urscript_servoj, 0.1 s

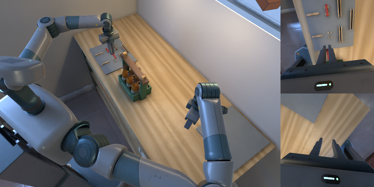R joints 121 79 -103 116 -77 103 -53, 451 -483 258, 0 1 -100, -100 0 0, 42. L joints 92 36 -91 85 -89 90 -64, 688 235 138, 1 0 -100, 92 -39 1, 10. Torso joints 725. Base. Camera 23 -493 1034, 45 32 -83, 58 -81 0
servoj([2.1197, 1.3845, -1.7962, 2.0185, -1.3388, 1.8061, -0.9218]) # right
rq_move(171) # right
servoj([1.6081, 0.6342, -1.5812, 1.4859, -1.5555, 1.5778, -1.1145]) # left
rq_move(234) # left
set_torso([0.725])
set_base([0.000, 0.000, 0.0000])

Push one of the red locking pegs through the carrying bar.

servoj([2.1208, 1.3839, -1.7954, 2.0179, -1.3384, 1.8072, -0.9217]) # right
servoj([1.6695, 0.6093, -1.5565, 1.6061, -1.4911, 1.6372, -0.9666]) # left
rq_move(255) # left
set_base([0.000, 0.000, 0.0003])
